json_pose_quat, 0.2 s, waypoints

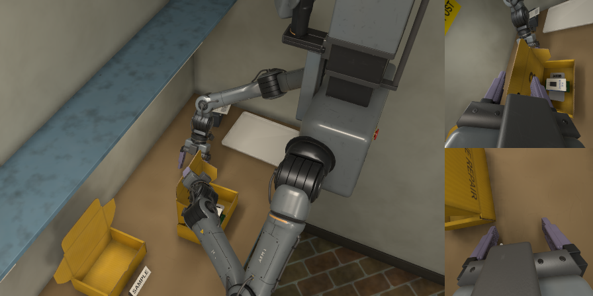R 536 -102 68, -1 53 -85, 100 1 0, 94. L 415 101 313, 51 -66 -54, -78 -9 -63, 55. Base. Camera -88 1005 1603, 27 -61 -74, -91 -42 2
{"right": {"position": [0.536, -0.102, 0.068], "rotation": [0.199, -0.677, -0.682, -0.194], "gripper": 0.094}, "left": {"position": [0.415, 0.101, 0.313], "rotation": [0.017, 0.563, -0.674, 0.478], "gripper": 0.055}, "base": [0.000, 0.000, 0.000]}

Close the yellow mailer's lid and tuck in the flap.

{"right": {"position": [0.537, -0.078, 0.055], "rotation": [0.197, -0.677, -0.682, -0.195]}, "left": {"position": [0.439, 0.078, 0.324], "rotation": [-0.110, 0.561, -0.664, 0.481]}}
